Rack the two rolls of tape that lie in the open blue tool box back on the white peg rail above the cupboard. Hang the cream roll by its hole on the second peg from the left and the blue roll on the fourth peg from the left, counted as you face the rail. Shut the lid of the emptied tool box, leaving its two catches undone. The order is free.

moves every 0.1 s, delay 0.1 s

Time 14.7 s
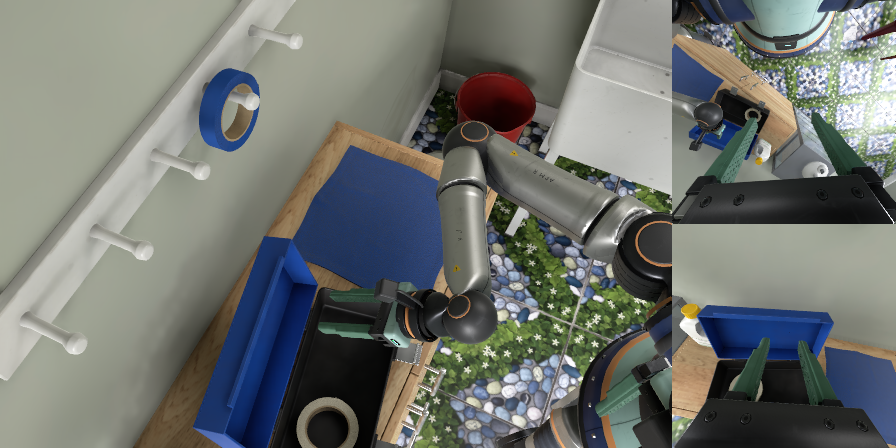C560 R501729345427562528534497594042e554698399 L570654279500600500533500406080e619621235

R515545475493498482500
R514549478493498482500
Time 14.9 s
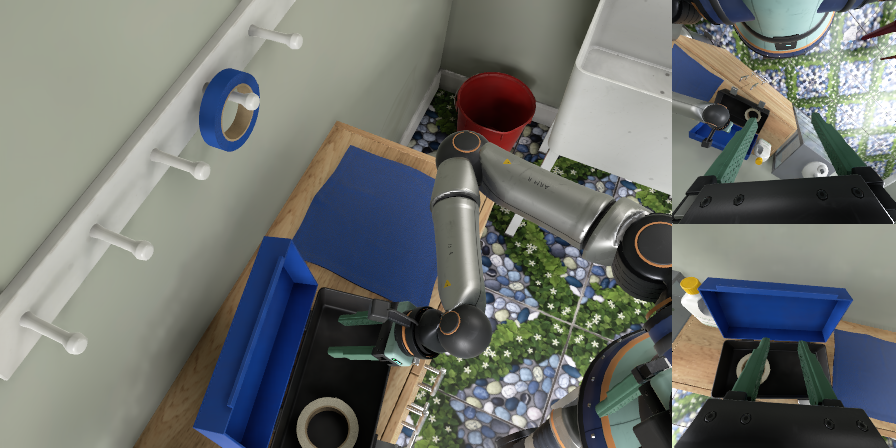C560 R504738339435572524532498595042e552699396 L570654279500600500533500405080e619621235

R513553481493498482500
R511553485494498483500
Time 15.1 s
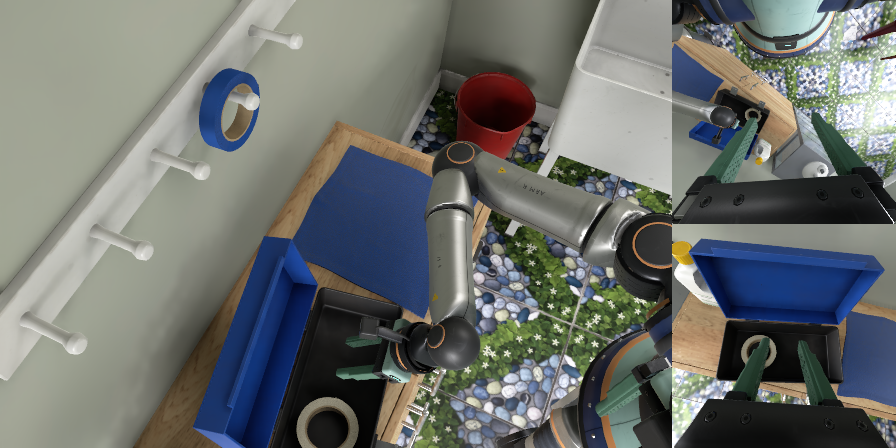C560 R507750334446582519531498595042e551703393 L570654279500600500533500405080e619621235

R508551489494498485500
R506546493495499488500
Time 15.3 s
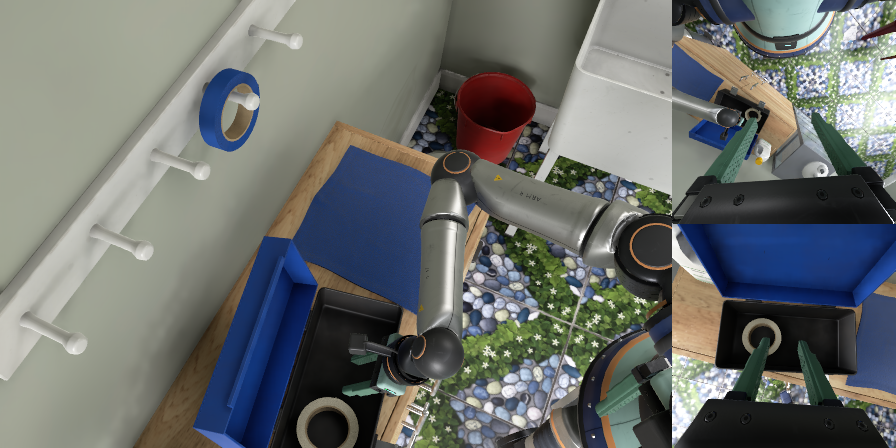C560 R509762331456589515529498596042e550706392 L570654279500600500533500406080e619621235

R503534497496499492500
R502524499497499495500
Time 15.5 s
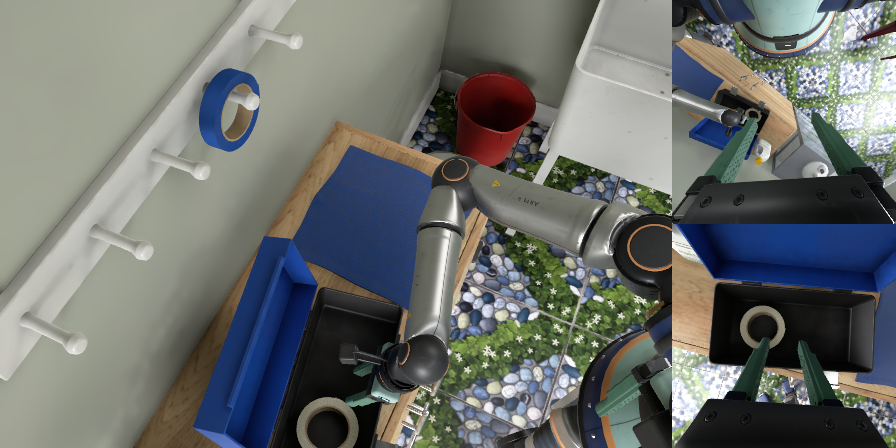C560 R510771330464593511528499596042e551709391 L570654279500600500533500406080e619621235

R501512500499500497500
hold
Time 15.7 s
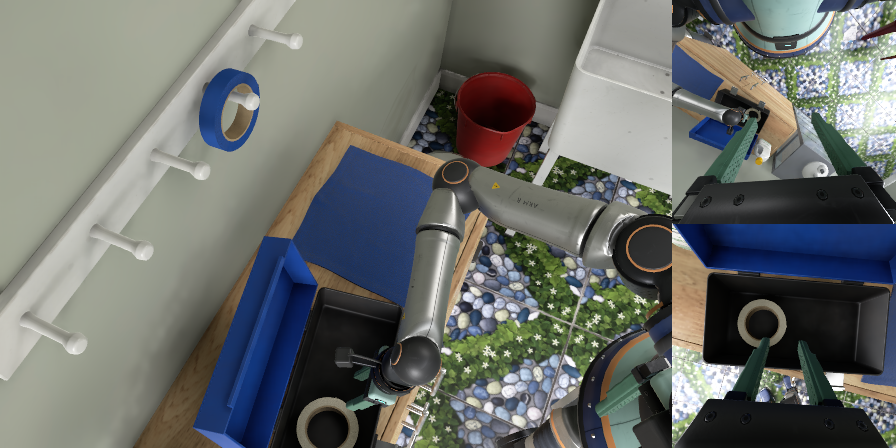C560 R511776330467594510528500596042e552711391 L570654279500600500533500406080e619621235

hold
hold
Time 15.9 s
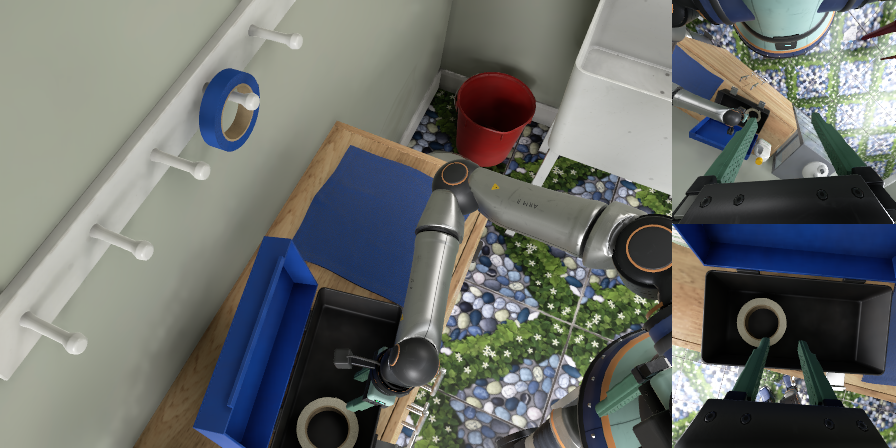C560 R511776330468594510528500596042e552711391 L570654279500600500533500406080e619621235

R495509501
R489519502
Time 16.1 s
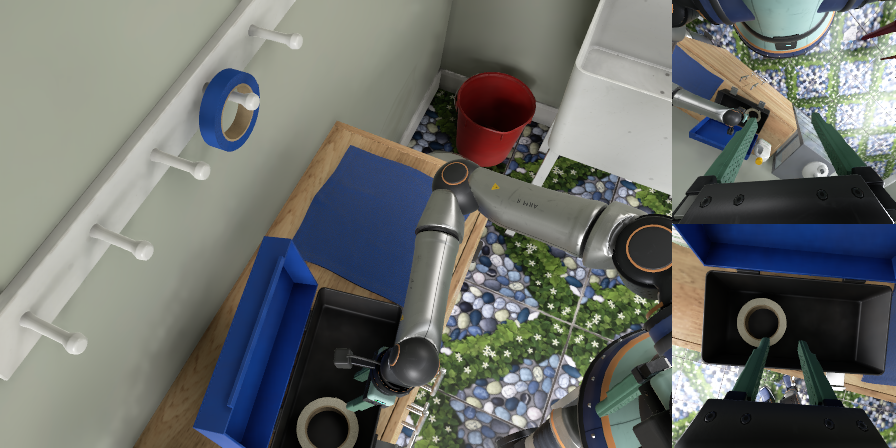C560 R510776330467594510528500596042e552711391 L570654279500600500533500406080e619621235

R485527503
R484531503
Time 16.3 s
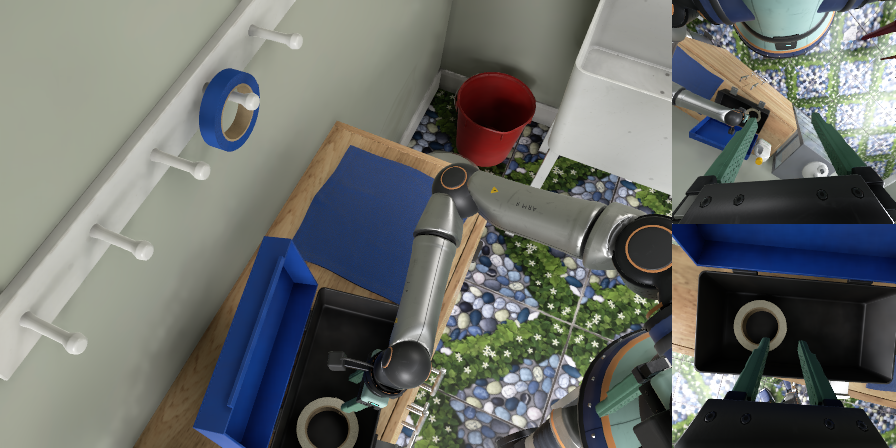C560 R508781330468594510528500596042e552713390 L570654279500600500533500406080e619621235

R487531502
R491527501
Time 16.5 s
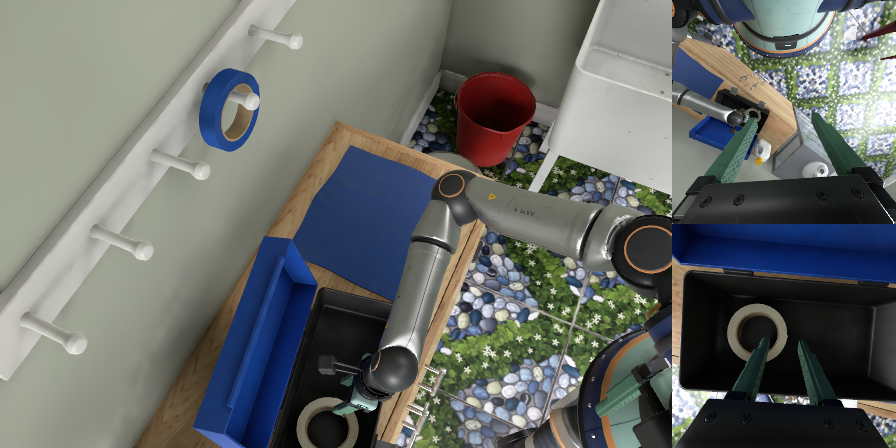C560 R504789331468594510528499596042e551715389 L570654279500600500533500406080e619621235

R494524501
R497522500
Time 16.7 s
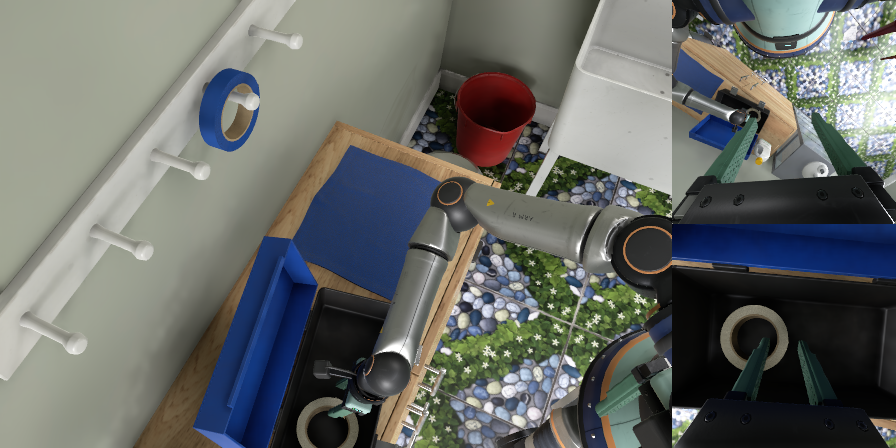C560 R502794332468594510528499596042e551717387 L570654279500600500533500406080e619621235

R498520501
R498516500e499503497
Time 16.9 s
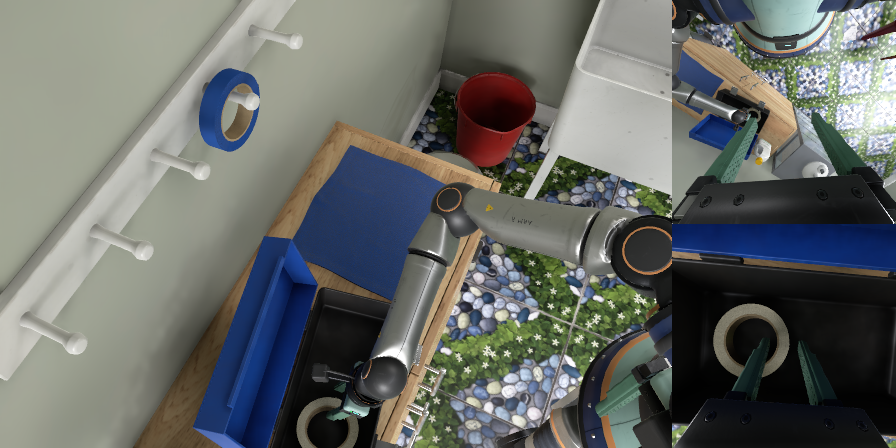C560 R502799332468594510528499596042e552719386 L570654279500600500533500406080e619621235

R500509500
R500502500
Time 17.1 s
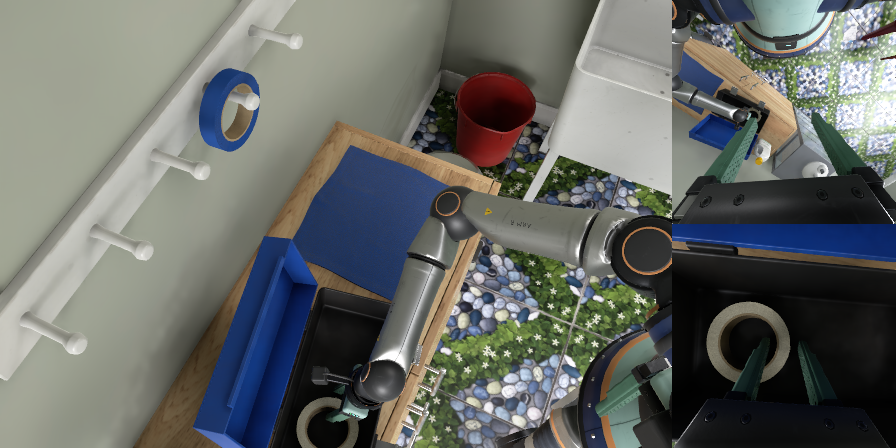C560 R502803332468594510528500596042e551720385 L570654279500600500533500406080e619621235

hold
R500500501500500500460
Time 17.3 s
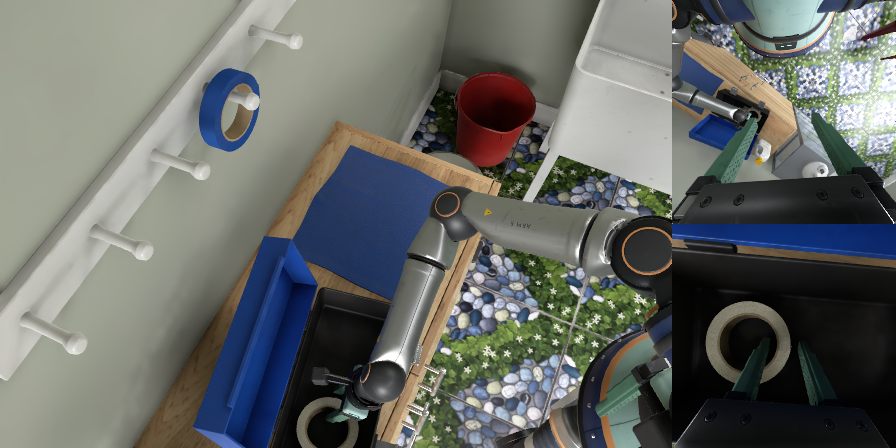C560 R502803332467594510528500596042e551720385 L570654279500600500533500406080e619621235

R500500500500500500460
R500500500500500500464
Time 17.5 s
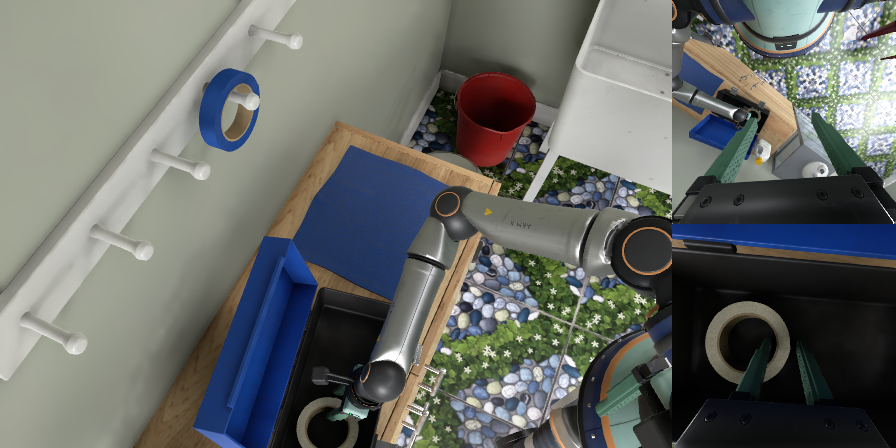C560 R502803332467594510528500596032e551720385 L570654279500600500533500406080e619621235

hold
hold
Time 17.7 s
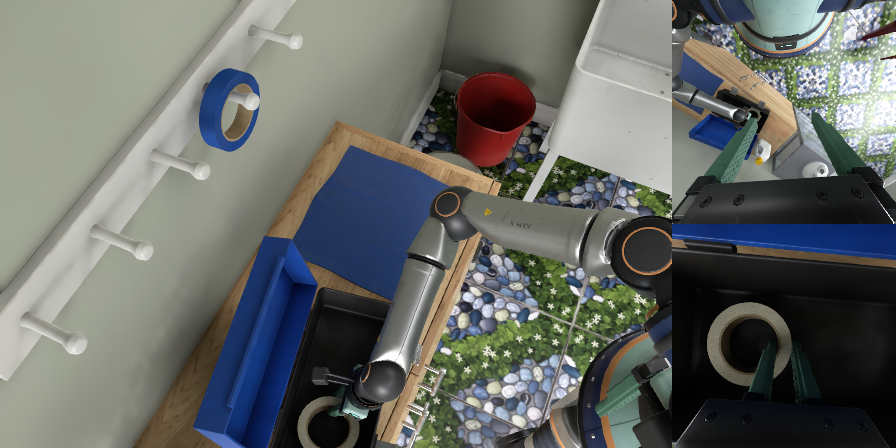C560 R502803332467594510528500596019e551720385 L570654279500600500533500406080e619621235

hold
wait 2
R501489500
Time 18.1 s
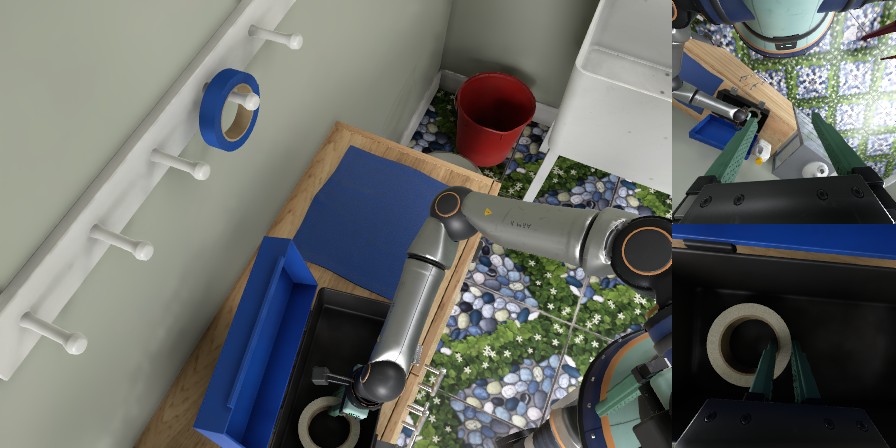C560 R502803332467594510528499596019e551720385 L570654279500600500533500406080e619621235

R502476499
R503462499
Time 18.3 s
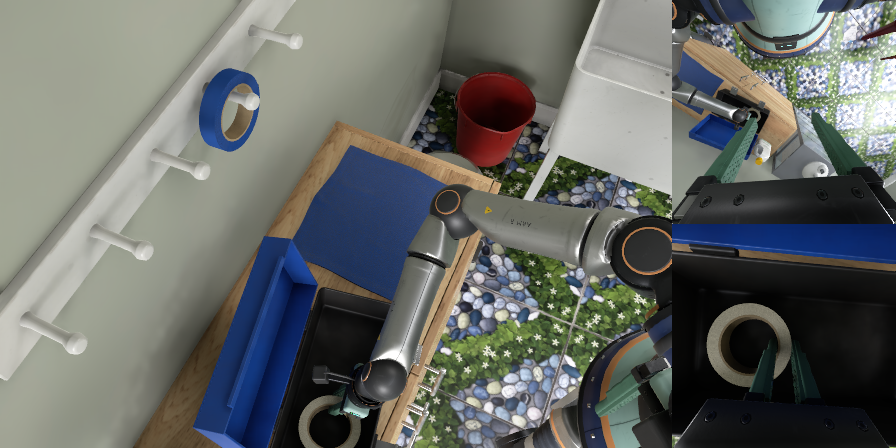C560 R502799332467594510528499596019e551720385 L570654279500600500533500406080e619621235

R504454499500500501500
R500449500501500504500
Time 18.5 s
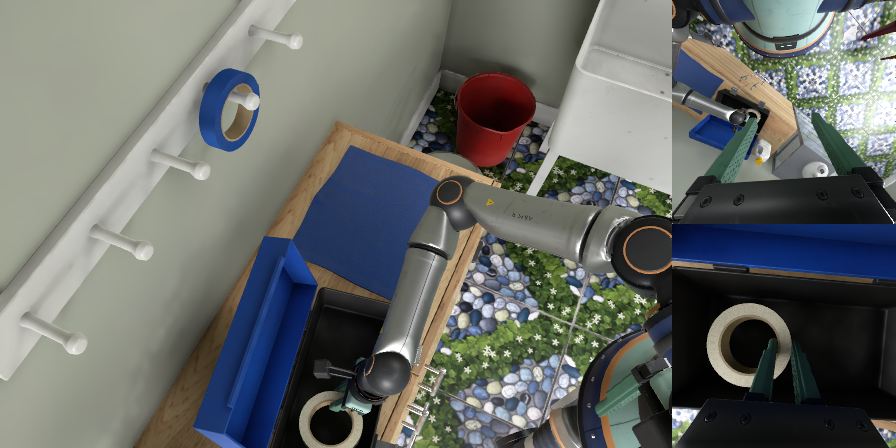C560 R503790331467594510528500596019e551717387 L570654279500600500533500406080e619621235

R496448502503501507500
R491450503504502510500
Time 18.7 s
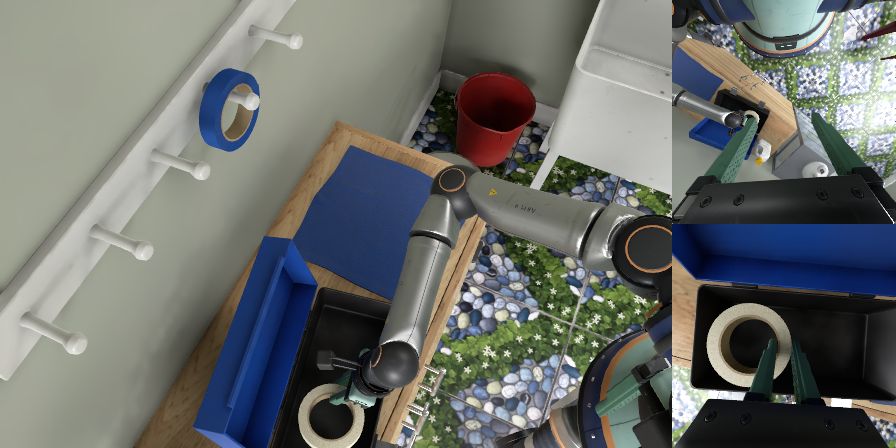C560 R503779331463592511528500596019e551713390 L570654279500600500533500406080e619621235

R486450505505502514500
R484452506507501516500
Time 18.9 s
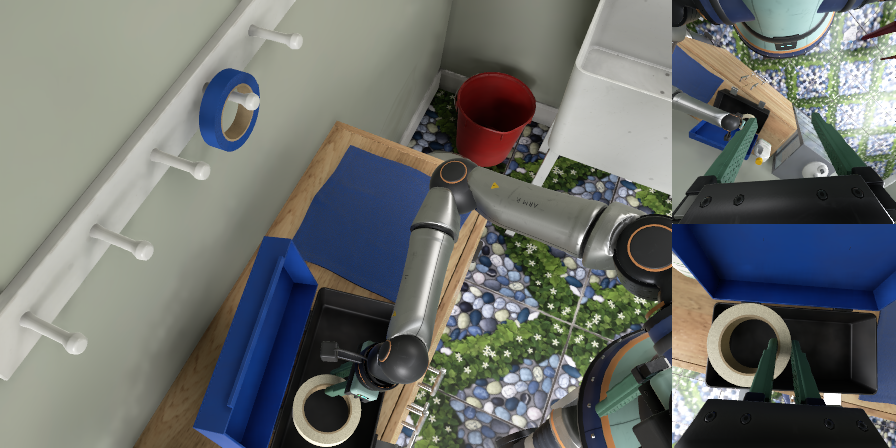C560 R500768332455588514530499596019e550710390 L570654279500600500533500406080e619621235

R484454506507502517500
R484455505506502517500
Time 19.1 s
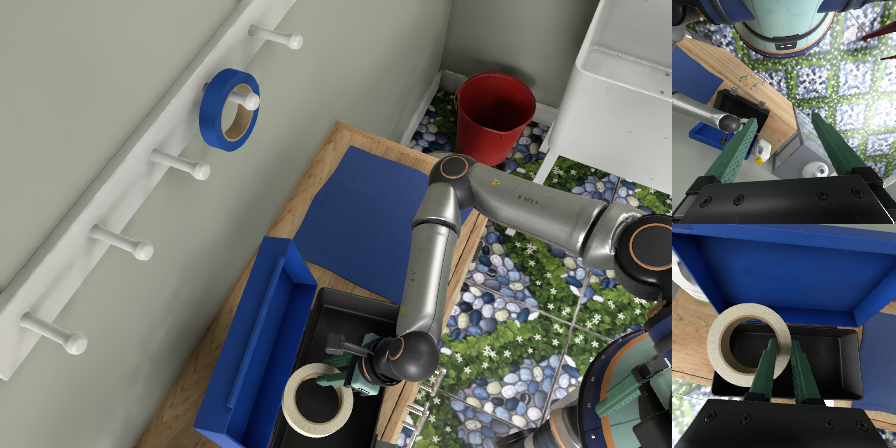C560 R497757334445581519531498595019e550707390 L570654279500600500533500406080e619621235

R484454505506502517500
R484454505507502517500
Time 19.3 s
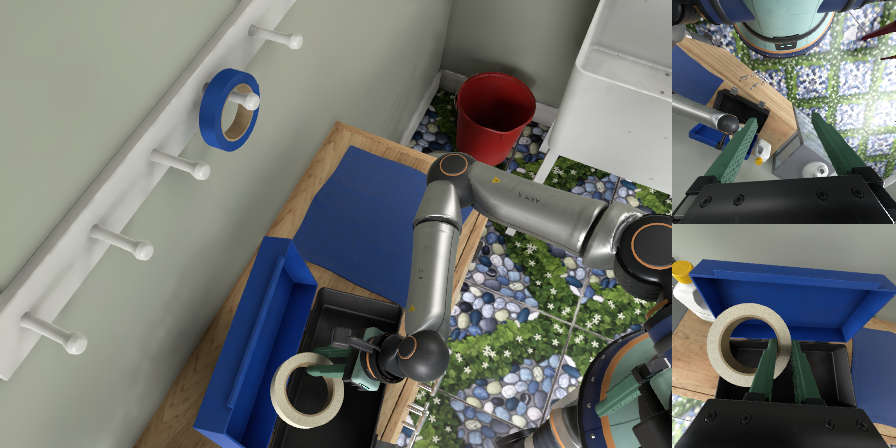C560 R493747335435572524532498595019e549705390 L570654279500600500533500406080e619621235

R484453505507502517500
R484454505507502517500e495486497
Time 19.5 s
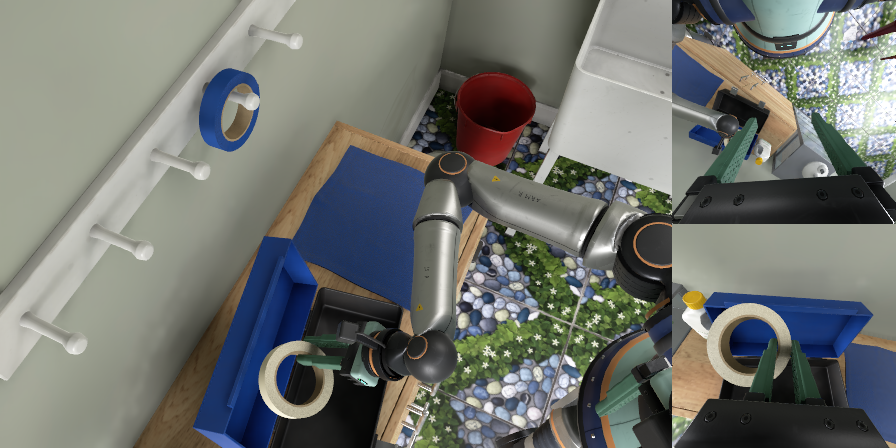C560 R490737336427562528534497594019e547703389 L570654279500600500533500406080e619621235

R485454506506501517500
R485452505506501517500
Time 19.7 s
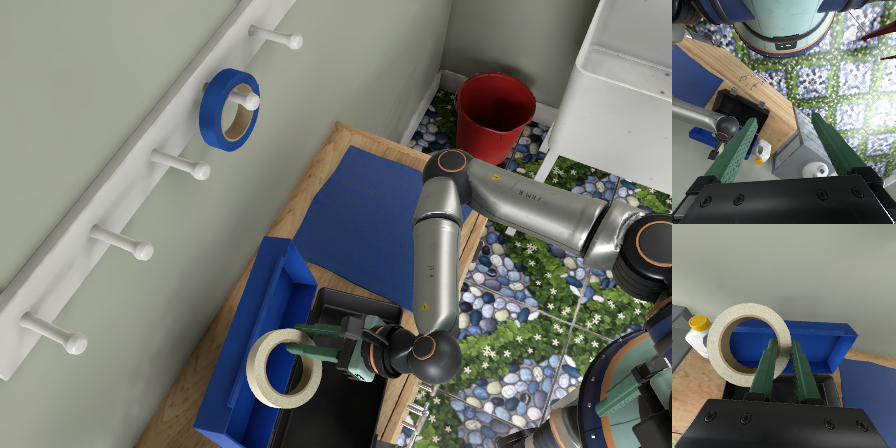C560 R486727337420551532536497593019e546700388 L570654279500600500533500405080e619621235

R486453505507502517500
R484451506507502517500
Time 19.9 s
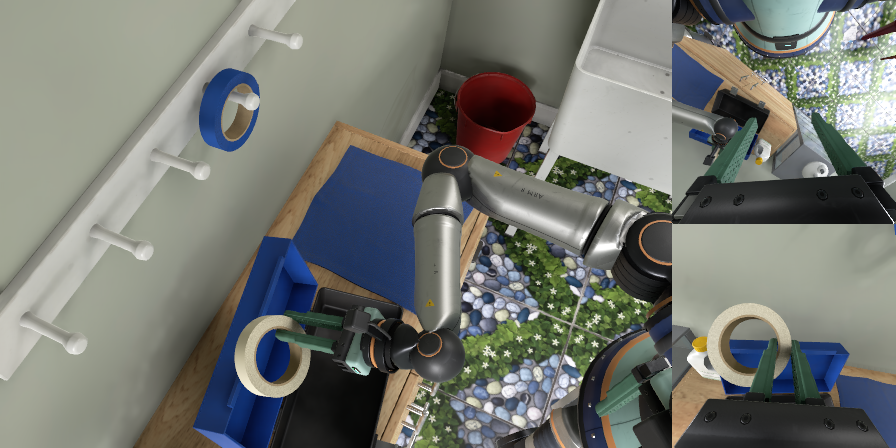C560 R483716338415539535537497593019e546697387 L570654279500600500533500406080e619621235

R484450506506502517500
R483449507506502517500
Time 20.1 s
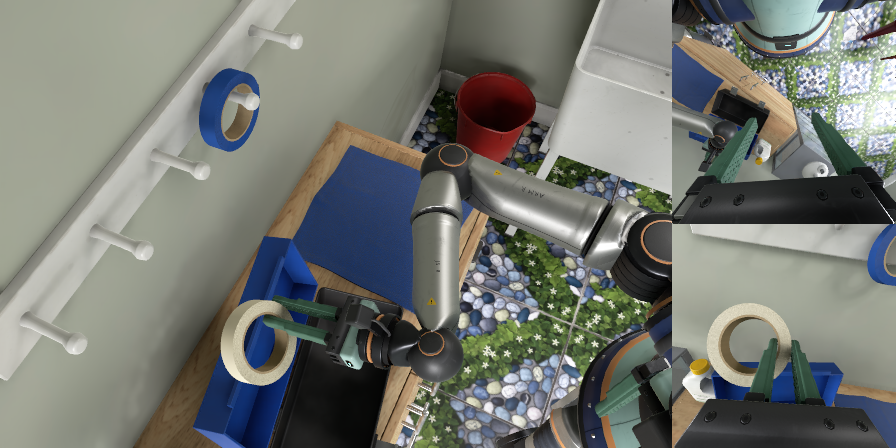C560 R479706340411526538539497592019e545695387 L570654279500600500533500406080e619621235

R483448507507501517500
R481447508507501517500
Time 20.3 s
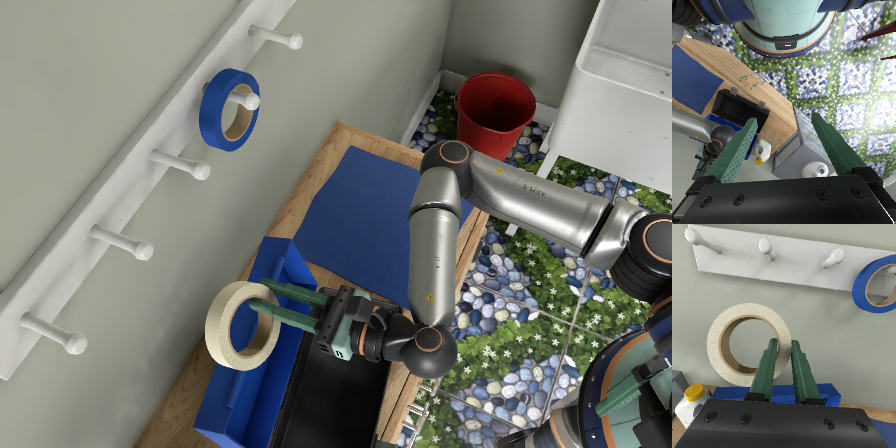C560 R476694341409513541541498591019e544693386 L570654279500600500533500406080e619621235

R481449509506502517500
R482452509505501515500
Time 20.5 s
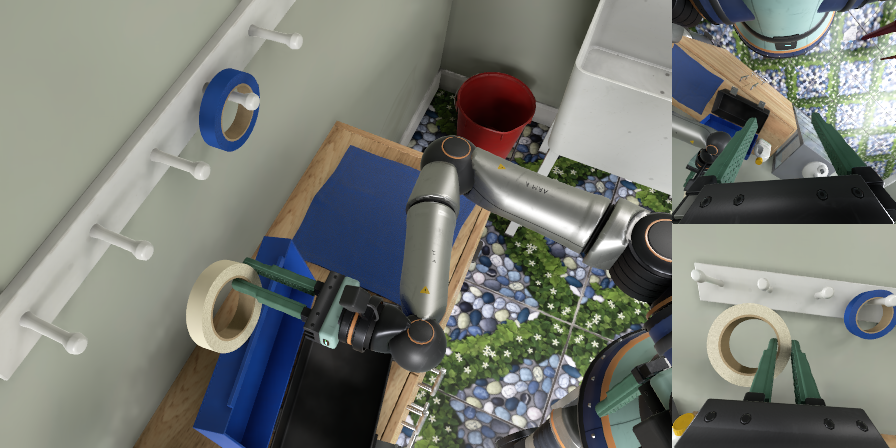C560 R471683343409499542542498591019e544690386 L570654279500600500533500406080e619621235

R484458508505501512500e501488501
R488468507504501509500
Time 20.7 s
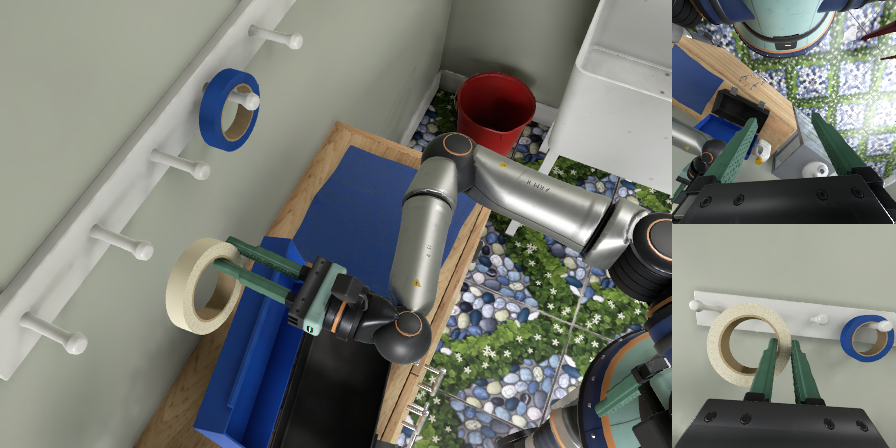C560 R467673345410488543543499590019e544688386 L570654279500600500533500406080e619621235

R493479504502500507500
R496489502
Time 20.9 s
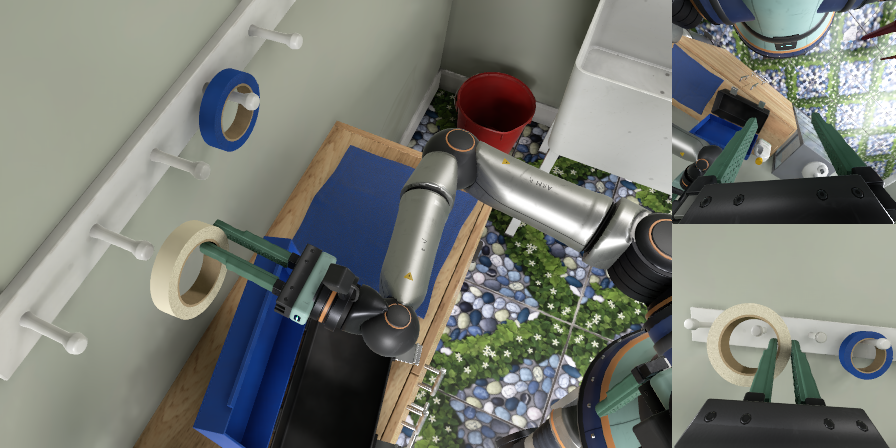C560 R465667346412481543544499590019e544686386 L570654279500600500533500406080e619621235

hold
hold
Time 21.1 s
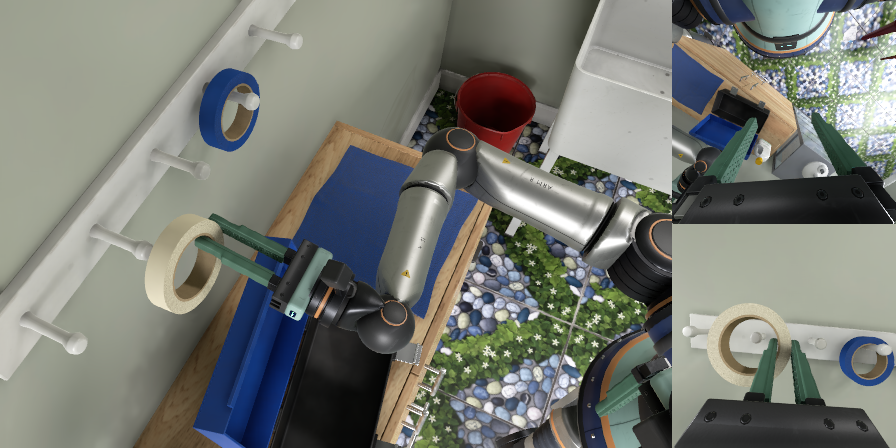C560 R464665347412479542543500590019e545686386 L570654279500600500533500405080e619621235

hold
R489500504
R478501509
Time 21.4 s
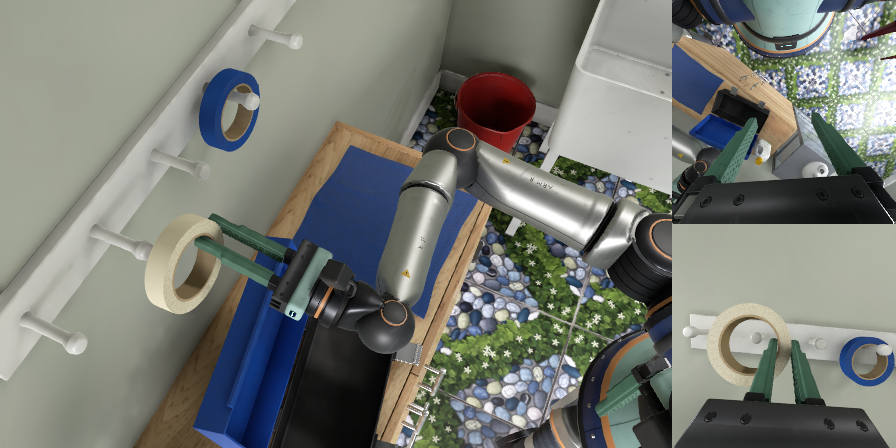C560 R464665347412479542543500590019e545686386 L570654279500600500533500406080e619621235

R472502511
R470503512
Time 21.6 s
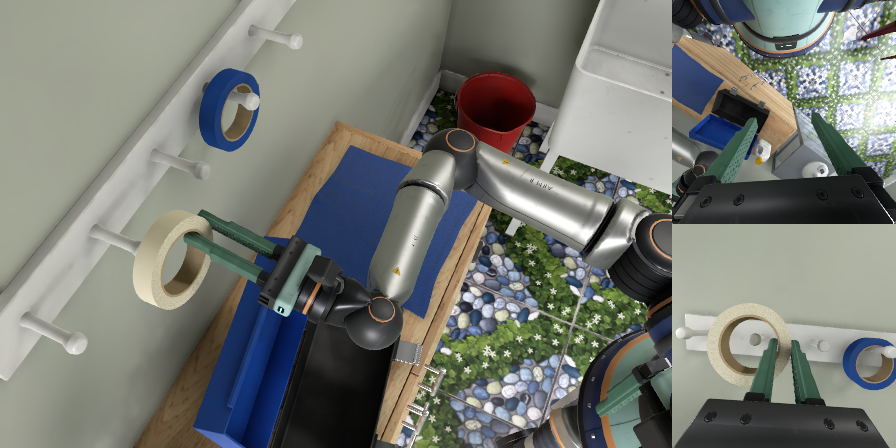C560 R460665348412479543544500590019e544686386 L570654279500600500533500406080e619621235

R470505512
R472506512
